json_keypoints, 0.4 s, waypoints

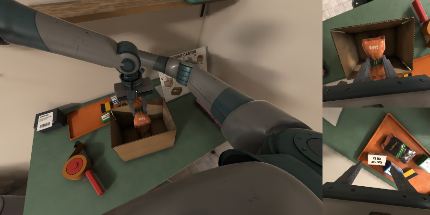R 802 -57 909, 19 15 -97, -61 79 0, 97. L 454 -55 1047, 0 1 -100, 7 100 1, 38. Base. Head -22 52. Camera 127 -29 1483, 57 -23 -79, -37 -93 0
{"right": {"points": [778.6, -75.1, 1025.4, 837.7, -103.7, 909.2, 765.9, -11.2, 908.9]}, "left": {"points": [453.7, -56.0, 1167.2, 455.8, -26.4, 1047.4, 452.0, -84.1, 1047.1]}, "base": [0.0, 0.0, 0.000], "head": [-0.383, 0.906]}

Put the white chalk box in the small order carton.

{"right": {"points": [790.7, -72.4, 951.4, 851.9, -96.3, 835.1, 773.1, -9.7, 834.8]}, "left": {"points": [453.6, -56.1, 1077.7, 455.7, -28.0, 957.8, 452.0, -82.6, 957.5]}, "base": [0.1, 0.0, 0.000]}
